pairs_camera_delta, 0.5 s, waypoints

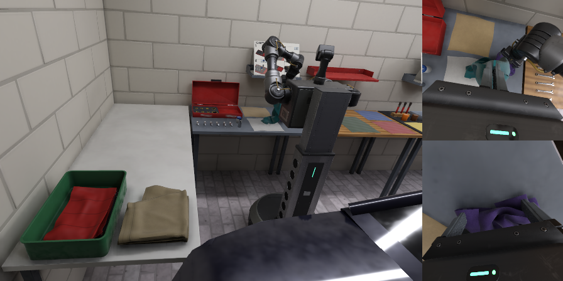R 685 -212 2269, -9 89 44, 87 28 -40, 110. L 593 -440 2014, -8 41 91, 100 5 7, 5. Base. Camera 1626, 7 -88 -46

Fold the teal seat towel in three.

R: position x=+0 y=+0 z=+0 | L: position x=-9 y=-39 z=-20 rotation rx=+3.1 ry=+1.1 rz=+0.6 grip=-2 | base forward=+0 left=+0 turn_left=-0.1
